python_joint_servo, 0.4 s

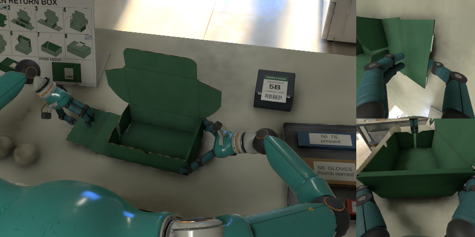R joints 62 64 -49 90 139 -48 4, 518 -107 38, 4 92 -39, 100 -5 0, 126, tips 0 -91 135, 12 97 132, -12 88 137. L joints 59 64 -25 89 95 -81 -68, 540 252 37, 2 -52 -85, 9 85 -52, 46, tips 0 32 145, 12 -31 146, -12 -31 146. Torso joints 381. Base. Camera -245 -333 1061, 63 21 -75, 25 -97 -6
right.servo_j([1.076, 1.111, -0.856, 1.576, 2.423, -0.841, 0.062])
right.gripper.move(0.126)
right.move_thumb(0.000, -0.091, 0.135)
right.move_index(0.012, 0.097, 0.132)
right.move_middle(-0.012, 0.088, 0.137)
left.servo_j([1.038, 1.117, -0.442, 1.554, 1.666, -1.418, -1.195])
left.gripper.move(0.046)
left.move_thumb(0.000, 0.032, 0.145)
left.move_index(0.012, -0.031, 0.146)
left.move_middle(-0.012, -0.031, 0.146)
torso.move(0.381)
base.move(0.000, 0.000, 0.000)

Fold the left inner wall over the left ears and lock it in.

right.servo_j([1.076, 1.110, -0.856, 1.575, 2.422, -0.843, 0.062])
right.move_thumb(0.000, -0.084, 0.139)
right.move_index(0.012, 0.096, 0.134)
right.move_middle(-0.012, 0.076, 0.143)
left.servo_j([1.051, 1.108, -0.420, 1.567, 1.708, -1.430, -1.178])
left.move_thumb(0.000, 0.033, 0.145)
left.move_index(0.012, -0.031, 0.147)
left.move_middle(-0.012, -0.031, 0.147)
